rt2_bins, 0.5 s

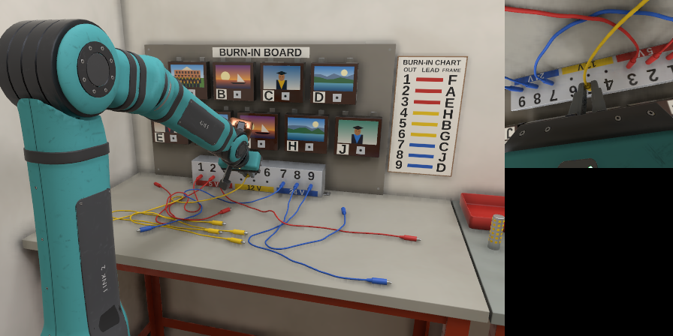R 759 63 876, 78 12 -62, -15 99 0, 11. Camera -325 -465 1277, 86 41 -30, 43 -90 -1

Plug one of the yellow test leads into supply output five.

0 128 128 128 128 128 128 255
